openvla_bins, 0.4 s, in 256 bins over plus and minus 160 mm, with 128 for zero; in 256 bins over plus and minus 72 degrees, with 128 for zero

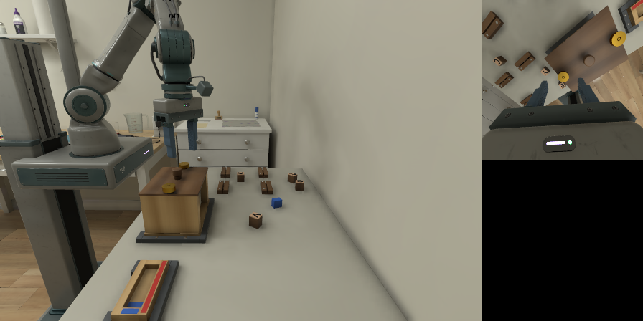R -143 -29 575, -1 94 33, -53 28 -80, 59. Base. Camera 316, 1 -95 -32

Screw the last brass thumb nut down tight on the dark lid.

106 81 127 129 94 116 138 128 128 128
